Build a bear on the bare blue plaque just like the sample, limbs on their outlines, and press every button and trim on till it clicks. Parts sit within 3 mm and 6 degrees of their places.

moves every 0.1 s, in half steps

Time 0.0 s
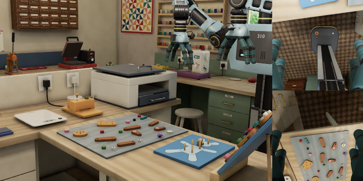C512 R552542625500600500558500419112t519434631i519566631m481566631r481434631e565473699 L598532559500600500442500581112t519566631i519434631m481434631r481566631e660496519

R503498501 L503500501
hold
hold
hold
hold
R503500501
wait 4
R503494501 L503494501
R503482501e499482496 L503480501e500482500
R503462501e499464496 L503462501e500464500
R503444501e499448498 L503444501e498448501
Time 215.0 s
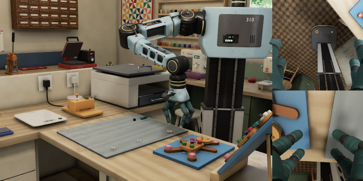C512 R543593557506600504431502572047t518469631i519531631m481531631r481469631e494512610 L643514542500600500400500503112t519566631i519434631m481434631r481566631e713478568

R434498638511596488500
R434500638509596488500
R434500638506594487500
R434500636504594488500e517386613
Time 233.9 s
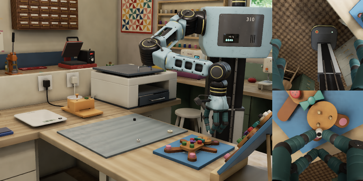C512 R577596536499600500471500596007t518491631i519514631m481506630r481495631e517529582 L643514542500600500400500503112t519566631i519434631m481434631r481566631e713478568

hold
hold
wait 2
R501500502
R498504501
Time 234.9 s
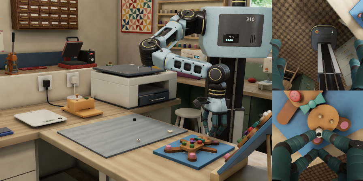C512 R575598535499600500471500596007t518491631i519514631m481506630r481495631e517529582 L643514542500600500400500503112t519566631i519434631m481434631r481566631e713478568

R499512503
R501510502
R501510502
R501508502
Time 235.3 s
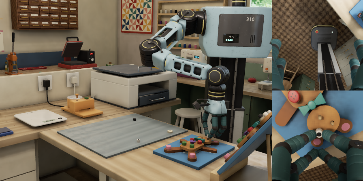C512 R575600535499600500471500596007t518491631i519514631m481506630r481495631e517530582 L643514542500600500400500503112t519566631i519434631m481434631r481566631e713478568

R501508502
R501508502
R501508502
hold
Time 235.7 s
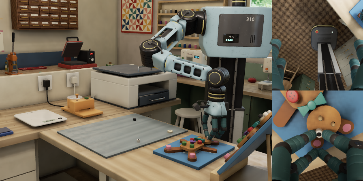C512 R575601535499600500471500596007t518491631i519514631m481506630r481495631e517530582 L643514542500600500400500503112t519566631i519434631m481434631r481566631e713478568

hold
hold
Rt500504499i500494498m500495498r500505498
Rt500501500i500501500m500499500r500499500
Rt500498500i500502500m500502500r500498500
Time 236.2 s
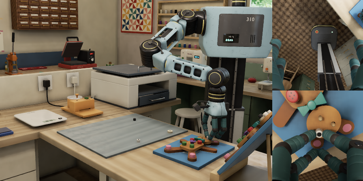C512 R575601535499600500471500596009t518491631i519515631m481507631r481493631e518530582 L643514542500600500400500503112t519566631i519434631m481434631r481566631e713478568

Rt500496500i500504500m500504500r500496500
Rt500492500i500507500m500508500r500491500
Ri500507500m500508500r500491500
Ri500502500
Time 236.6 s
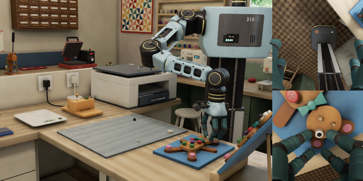C512 R575602535499600500471500596022t518483631i519522631m481514631r481486631e518530582 L643514542500600500400500503112t519566631i519434631m481434631r481566631e713478568

Ri500496500m500504500
R499488503
R497470503r500499500
R479456505500496500500
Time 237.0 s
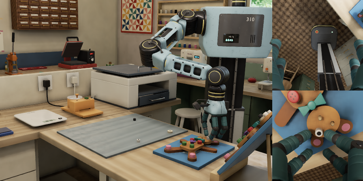C512 R575599535499600500471500596019t518482631i519517631m481517631r481483631e517530582 L643514542500600500400500503112t519566631i519434631m481434631r481566631e713478568

R444454509500492500500
R405462513500486500500
R372472516500482500500
R354484518502478499500
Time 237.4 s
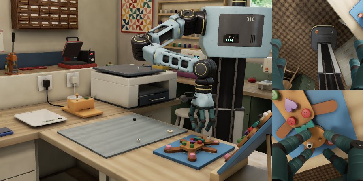C512 R561594537500600499464500593019t518482631i519517631m481517631r481483631e508524588 L643514542500600500400500503112t519566631i519434631m481434631r481566631e713478568

R345492519502478499500
R344496520500478500500
R344498520500478500500
R345502519500476500500
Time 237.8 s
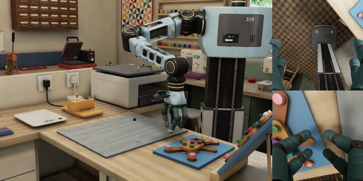C512 R536593540500600500453500588019t518482631i519517631m481517631r481483631e498517601 L643514542500600500400500503112t519566631i519434631m481434631r481566631e713478568

R349506518500478500500
R364516517500480500500
R386526515500484500500
R416532513499488503500
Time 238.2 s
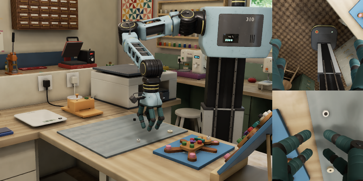C512 R515596543501600500444501583019t518482631i519517631m481517631r481483631e494512610 L643514542500600500400500503112t519566631i519434631m481434631r481566631e713478568

R446534509
R470528506499496503500
hold
hold
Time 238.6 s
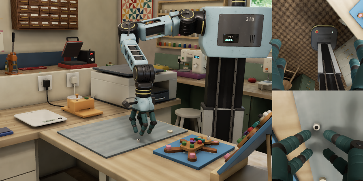C512 R509601543500600500442500581019t518482631i519517631m481517631r481483631e493512611 L643514542500600500400500503112t519566631i519434631m481434631r481566631e713478568

hold
R501500502
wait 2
R503508501t500498499i500503500m500503500r500497500
R504518499
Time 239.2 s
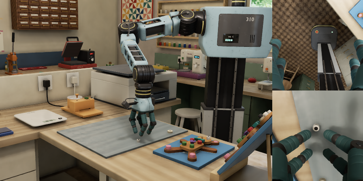C512 R509601543500600500442500581019t518482631i519517631m481517631r481483631e494512611 L643514542500600500400500503112t519566631i519434631m481434631r481566631e713478568

R504528499t500498500i500502500
R504532499r500499500
R504530501
R503524501
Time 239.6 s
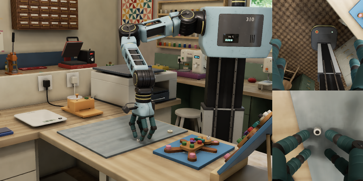C512 R509606543500600500442500581023t518480631i519519631m481520631r481480631e495515609 L643514542500600500400500503112t519566631i519434631m481434631r481566631e713478568

hold
hold
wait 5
R503498503
hold
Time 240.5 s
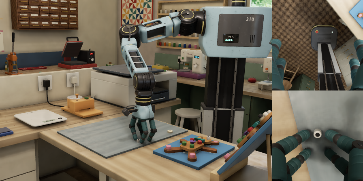C512 R509608543500600500442500581023t518480631i519519631m481520631r481480631e495515609 L643514542500600500400500503112t519566631i519434631m481434631r481566631e713478568

hold
R503498501
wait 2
Rt500505500i500495500m500496500r500505500
hold
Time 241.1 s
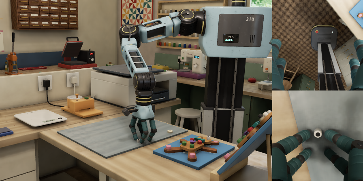C512 R509608543500600500442500581019t518482631i519518631m481518631r481482631e495515609 L643514542500600500400500503112t519566631i519434631m481434631r481566631e713478568

Rt500505500m500496500r500505500
Rt500506500i500495500m500496500r500505500
Rt500505500i500495500m500496500r500505500
Rt500506500m500496500r500505500
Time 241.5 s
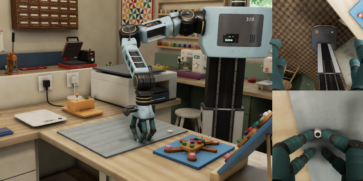C512 R509608543500600500442500581009t518488632i519513631m481514631r481488631e495515609 L643514542500600500400500503112t519566631i519434631m481434631r481566631e713478568

Rt500501500i500501500m500496501r500505500
Rm500496501r500505500
Ri500500499m500495500r500505500
Rm500494500r500505500
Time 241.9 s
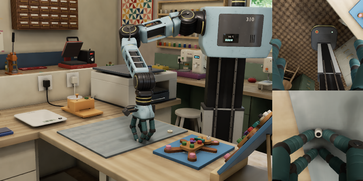C512 R509608543500600500442500581010t518488632i519515631m481509631r481493631e495515609 L643514542500600500400500503112t519566631i519434631m481434631r481566631e713478568

Rt500503499i500497499m500498499r500501499
Rt500506498i500493498m500494497r500505497
Rt500509496i500488495m500490494r500510494
Ri500487496m500489495
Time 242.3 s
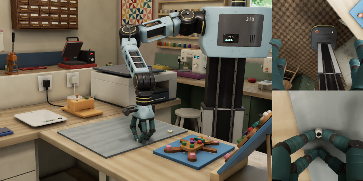C512 R509608543500600500442500581007t518490631i519514631m481507630r481495630e495515609 L643514542500600500400500503112t519566631i519434631m481434631r481566631e713478568

Ri500487495r500510495
hold
Ri500488495
hold
hold
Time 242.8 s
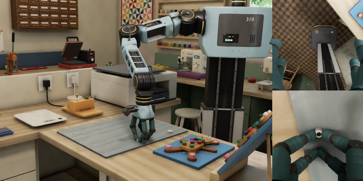C512 R509608543500600500442500581007t518490631i519513631m481507630r481495630e495515609 L643514542500600500400500503112t519566631i519434631m481434631r481566631e713478568

R503478501
R507454502502498499500
R527426503502488499500
R557412505502474499500
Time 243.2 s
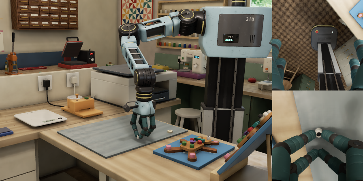C512 R510602543500600500440500580007t518490631i519513631m481507630r481495630e494513610 L643514542500600500400500503112t519566631i519434631m481434631r481566631e713478568

R596422506500452500500e497480492
R632444508500434500500
R656470510500422500500
R667486511500416500500
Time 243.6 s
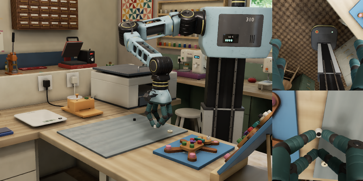C512 R528592543500600500419500559007t518490631i519513631m481507630r481495630e494512607 L643514542500600500400500503112t519566631i519434631m481434631r481566631e713478568

R667496511500416500500
R663502510500418500500
R646508510502428499500
R624514509501440497500
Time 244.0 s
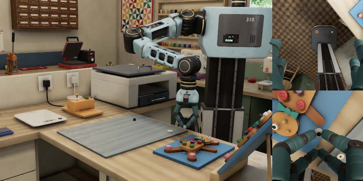C512 R553593544499600500402499518007t518490631i519513631m481507630r481495630e501519596 L643514542500600500400500503112t519566631i519434631m481434631r481566631e713478568

R592518508499456498500
R561520506499472498500
R534516505
hold
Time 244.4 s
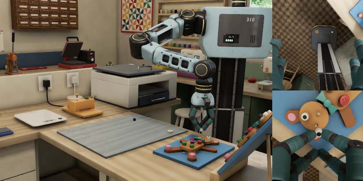C512 R566596544500600500400500498007t518490631i519513631m481507630r481495630e507523590 L643514542500600500400500503112t519566631i519434631m481434631r481566631e713478568

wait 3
R501498502
hold
R501500502
R500504500
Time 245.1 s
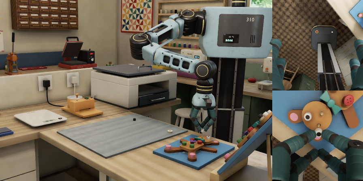C512 R566596545500600500400500497007t518490631i519513631m481507630r481495630e507524590 L643514542500600500400500503112t519566631i519434631m481434631r481566631e713478568

R501508497
R501510496
R501512496
R501512497
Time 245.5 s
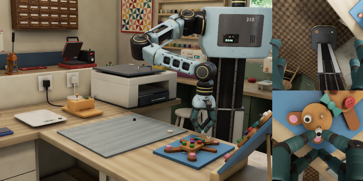C512 R566598544500600500400500498007t518490631i519513631m481507630r481495630e507524589 L643514542500600500400500503112t519566631i519434631m481434631r481566631e713478568

R500512500
R501510502
R501508502t500506498i500487495
R501508502
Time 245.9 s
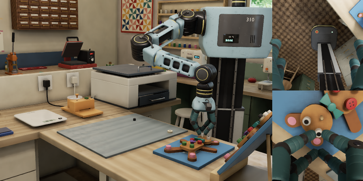C512 R566600543500600500400500498007t518490631i519513631m481507630r481495630e508525589 L643514542500600500400500503112t519566631i519434631m481434631r481566631e713478568

R501508502
R501510502
hold
hold
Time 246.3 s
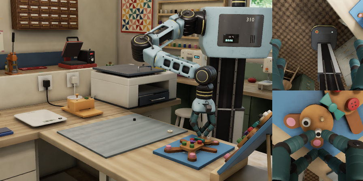C512 R566601543500600500400500497007t518490631i519513631m481507630r481495630e508525589 L643514542500600500400500503112t519566631i519434631m481434631r481566631e713478568

hold
R501500502
hold
hold
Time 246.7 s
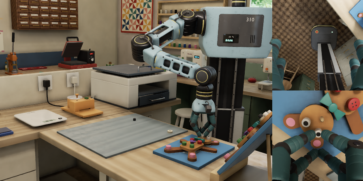C512 R566601543500600500400500498007t518490631i519513631m481507630r481495630e508526589 L643514542500600500400500503112t519566631i519434631m481434631r481566631e713478568

hold
hold
R501500502
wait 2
Rt500504499i500494498m500495498r500505498
Rt500499500i500499500m500500499r500501500
Rt500498500i500502500m500502500r500498500
Rt500496500i500504500m500504500r500496500
Rt500494500i500507500m500508500r500491500
Rr500491501
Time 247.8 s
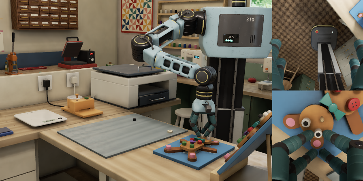C512 R566601543500600500400500498015t518486631i519517631m481511631r481491630e508526589 L643514542500600500400500503112t519566631i519434631m481434631r481566631e713478568

Ri500501500
Rt500499500i500498500r500496501
Rm500502501r500497500
hold
hold
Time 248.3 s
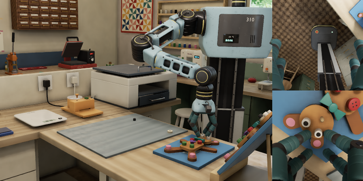C512 R566601543500600500400500497019t518483631i519517631m481517631r481483631e508526589 L643514542500600500400500503112t519566631i519434631m481434631r481566631e713478568

R499482503t500493500i500507500m500507500r500492500
R496464508500502500500i500507500r500493500
R478454529500518500500
R457454553500536500500
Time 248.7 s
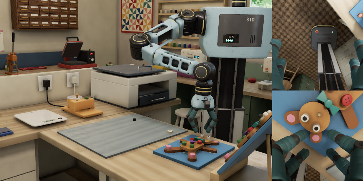C512 R565597545500600500400500502031t518476631i519524631m481523631r481477631e507524590 L643514542500600500400500503112t519566631i519434631m481434631r481566631e713478568

R431466582501556502500
R417480600501570502500
R409494609501576502500
R412502606500576500500
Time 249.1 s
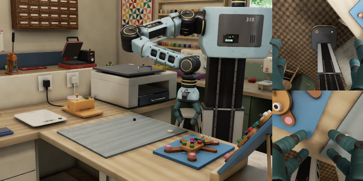C512 R552593560500600500407500538032t518476631i519524631m481524631r481476631e497517604 L643514542500600500400500503112t519566631i519434631m481434631r481566631e713478568

R424514591500564500500
R440524575500552500500
R459530551503534501500
R475532532
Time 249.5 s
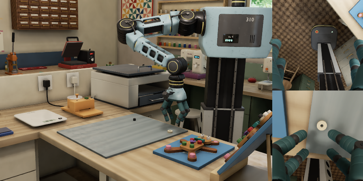C512 R543597572500600500421500561032t518476631i519524631m481524631r481476631e492509617 L643514542500600500400500503112t519566631i519434631m481434631r481566631e713478568

R487522517
R494512508500502500500
hold
R501500504
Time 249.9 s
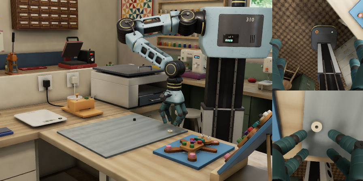C512 R541600573500600500422500563032t518476631i519524631m481524631r481476631e491509618 L643514542500600500400500503112t519566631i519434631m481434631r481566631e713478568

hold
hold
R503510501
R504520501
R504532501500502500500
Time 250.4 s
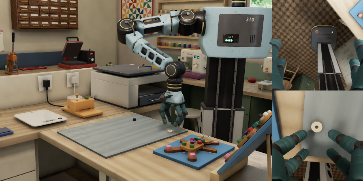C512 R542601573500600500422500563032t518476631i519524631m481524631r481476631e492509618 L643514542500600500400500503112t519566631i519434631m481434631r481566631e713478568

R504536499
R503532501
R503524501
R501514502
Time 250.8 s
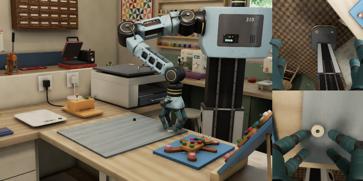C512 R542606573500600500423500563032t518476631i519524631m481524631r481476631e492512616 L643514542500600500400500503112t519566631i519434631m481434631r481566631e713478568

hold
R501502502
hold
hold
Rt500506500i500494500m500495500r500505500
